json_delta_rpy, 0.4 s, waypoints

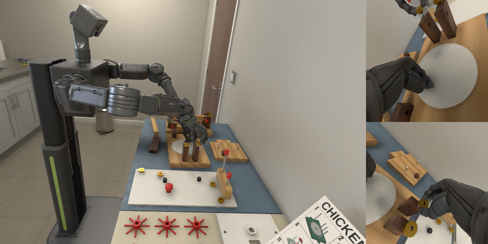R 607 -173 995, 1 0 -100, 100 8 1, 19, tips 13 23 104, 20 54 106, 5 54 105, -8 36 47, -19 35 43. L 579 -10 895, 1 1 -100, -75 67 0, 0, tips 11 -53 90, 16 -27 99, 6 -29 95, -10 -37 99, -23 -65 92. Base. Camera 442 -1014 1469, 9 91 -41, 99 -6 10

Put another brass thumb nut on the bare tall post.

{"right": {"position": {"x": 1.5, "y": 0.1, "z": -5.4}, "rotation": {"roll": 0.0, "pitch": 0.1, "yaw": 0.0}, "grip": 0.05, "thumb": {"thumb_x": 1.3, "thumb_y": 9.4, "thumb_z": -2.1}, "index": {"index_x": -0.8, "index_y": -5.3, "index_z": -1.3}, "middle": {"middle_x": 0.0, "middle_y": -3.3, "middle_z": -1.2}, "ring": {"ring_x": 0.0, "ring_y": 0.1, "ring_z": -0.2}, "little": {"little_x": 0.4, "little_y": -0.7, "little_z": -0.2}}, "left": {"position": {"x": 0.0, "y": 0.8, "z": -13.0}, "rotation": {"roll": -0.1, "pitch": 0.2, "yaw": 0.0}, "grip": 0.02, "thumb": {"thumb_x": -2.5, "thumb_y": 20.7, "thumb_z": 9.8}, "index": {"index_x": 4.8, "index_y": -18.9, "index_z": 8.0}, "middle": {"middle_x": -8.1, "middle_y": -16.0, "middle_z": 8.5}, "ring": {"ring_x": -0.7, "ring_y": -5.4, "ring_z": 3.2}, "little": {"little_x": 0.1, "little_y": 0.1, "little_z": 0.0}}, "base": {"forward": 0.0, "left": -0.1, "turn_left": 0.0}}
